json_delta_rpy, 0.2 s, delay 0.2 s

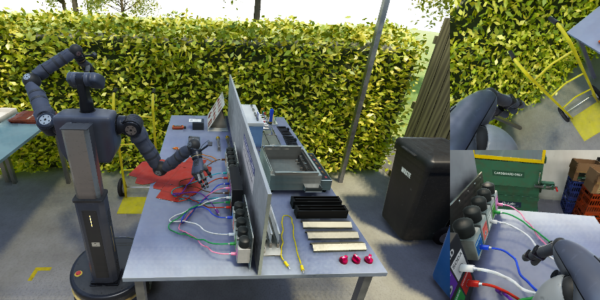R -109 -651 188, -14 -50 -85, -96 27 0, 90, tips 15 -5 124, 24 99 126, 6 102 126, -10 40 66, -22 40 59. L 529 143 589, 0 0 -100, -100 0 0, 96, tips 15 12 123, 21 -106 124, 4 -106 125, -13 -107 122, -28 -104 102. Base. Camera -1493 -630 1081, 89 -7 -45, -6 -100 4

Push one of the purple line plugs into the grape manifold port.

{"right": {"position": {"x": 10.4, "y": 17.4, "z": -9.8}, "rotation": {"roll": 3.8, "pitch": -1.7, "yaw": -6.7}, "grip": 0.55, "thumb": {"thumb_x": -0.9, "thumb_y": 9.3, "thumb_z": 0.4}, "index": {"index_x": -0.2, "index_y": -11.3, "index_z": 0.3}, "middle": {"middle_x": 0.0, "middle_y": -9.1, "middle_z": -0.3}}}
